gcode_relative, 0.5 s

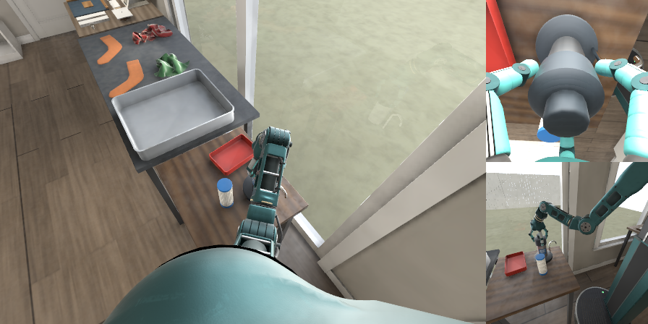R 543 -205 165, 0 1 -100, -100 10 0, 80, tips 0 -48 152, 41 24 152, -43 25 152. Base. Head -14 55. Camera 100 -17 875, 56 -14 -82, -24 -97 0

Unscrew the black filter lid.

G91 G1 X-0.2 Y0.3 Z0.5 A-0.1 B0.0 C39.8 S59.5
M100 (thumb) 0.0 30.8 -9.0
M100 (index) -37.0 -21.5 -15.5
M100 (middle) 36.9 -20.2 -14.8
